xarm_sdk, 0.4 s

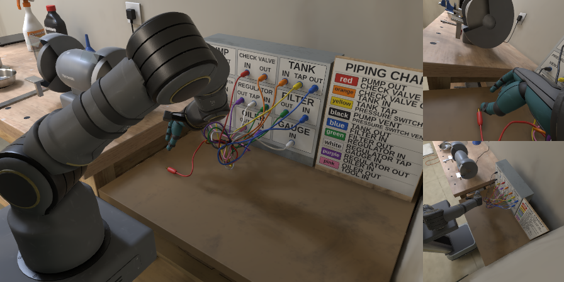R 422 92 102, -25 35 -90, 67 74 10, 17, tips 13 19 105, 13 60 105, 6 37 62. Base. Camera -119 -444 550, 69 51 -51, 59 -81 -1
arm.set_servo_cartesian([421.9, 92.1, 102.1, 173.4, -24.9, 140.6])
arm.set_gripper_position(175)
arm.move_thumb(12.8, 19.1, 104.7)
arm.move_index(12.5, 59.8, 105.2)
arm.move_middle(5.6, 36.8, 62.5)
base.move(0.0, 0.0, 0.0)

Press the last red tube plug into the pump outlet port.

arm.set_servo_cartesian([422.3, 86.1, 80.0, 172.4, -38.1, 110.6])
arm.set_gripper_position(170)
arm.move_thumb(13.0, 19.5, 104.6)
arm.move_index(12.1, 60.4, 105.1)
arm.move_middle(5.6, 36.8, 62.0)
base.move(0.0, 0.2, 0.0)
